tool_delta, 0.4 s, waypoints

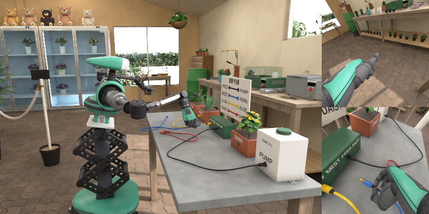R 208 435 1390, 26 92 30, 14 27 -95, 0, tips 16 36 108, 19 51 109, 7 45 62, -11 43 55, -22 42 51. L -111 356 2189, 34 93 -14, -38 0 -92, 0, tips 65 -96 80, 22 -56 84, 5 -57 88, -12 -53 84, -29 -50 73. Base. Camera 1324, 0 21 98, 100 2 0

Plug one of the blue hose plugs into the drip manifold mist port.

R526509520497497506501t504519488i504483487m500500500r500500500l500500500 L500500501500500500500t500500500i500499500m500500500r500500500l500501500 B500500500
